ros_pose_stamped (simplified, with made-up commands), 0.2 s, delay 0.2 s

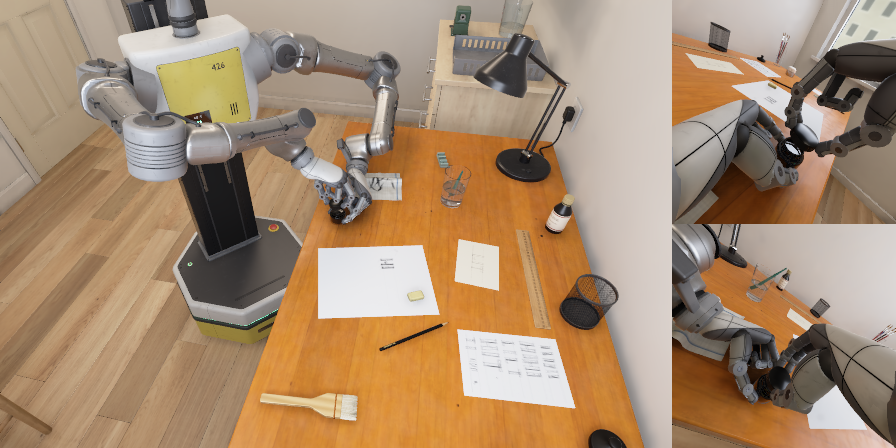R 464 188 73, 8 9 -99, 77 63 12, 33, tips 14 24 134, 26 74 135, 8 74 135, -11 47 60. L 468 196 18, 17 -85 -50, -98 -19 -1, 26, tips 14 -20 134, 16 -76 136, 7 -48 68, -11 -46 59. Camera 1162 -257 801, -60 38 -70, 54 84 -1
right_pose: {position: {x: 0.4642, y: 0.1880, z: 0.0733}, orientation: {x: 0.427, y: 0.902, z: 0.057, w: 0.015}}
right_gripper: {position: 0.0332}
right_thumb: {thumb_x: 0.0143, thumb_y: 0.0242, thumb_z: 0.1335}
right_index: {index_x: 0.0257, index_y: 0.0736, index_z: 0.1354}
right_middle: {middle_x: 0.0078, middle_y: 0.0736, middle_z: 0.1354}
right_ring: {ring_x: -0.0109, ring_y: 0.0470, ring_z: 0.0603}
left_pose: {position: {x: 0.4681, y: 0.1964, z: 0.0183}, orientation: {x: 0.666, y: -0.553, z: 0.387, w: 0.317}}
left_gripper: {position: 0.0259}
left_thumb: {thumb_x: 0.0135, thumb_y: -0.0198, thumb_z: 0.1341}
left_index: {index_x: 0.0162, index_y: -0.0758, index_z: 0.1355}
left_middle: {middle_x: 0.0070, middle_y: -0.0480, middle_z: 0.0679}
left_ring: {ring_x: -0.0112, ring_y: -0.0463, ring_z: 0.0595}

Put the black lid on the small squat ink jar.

right_pose: {position: {x: 0.4631, y: 0.1872, z: 0.0655}, orientation: {x: 0.428, y: 0.901, z: 0.072, w: 0.019}}
right_gripper: {position: 0.0183}
right_thumb: {thumb_x: 0.0143, thumb_y: 0.0414, thumb_z: 0.1297}
right_index: {index_x: 0.0242, index_y: 0.0626, index_z: 0.1324}
right_middle: {middle_x: 0.0077, middle_y: 0.0675, middle_z: 0.1334}
right_ring: {ring_x: -0.0109, ring_y: 0.0471, ring_z: 0.0603}
left_pose: {position: {x: 0.4680, y: 0.1965, z: 0.0182}, orientation: {x: 0.666, y: -0.553, z: 0.388, w: 0.317}}
left_gripper: {position: 0.0113}
left_thumb: {thumb_x: 0.0145, thumb_y: -0.0369, thumb_z: 0.1311}
left_index: {index_x: 0.0182, index_y: -0.0589, index_z: 0.1316}
left_middle: {middle_x: 0.0070, middle_y: -0.0491, middle_z: 0.0674}
left_ring: {ring_x: -0.0111, ring_y: -0.0458, ring_z: 0.0594}
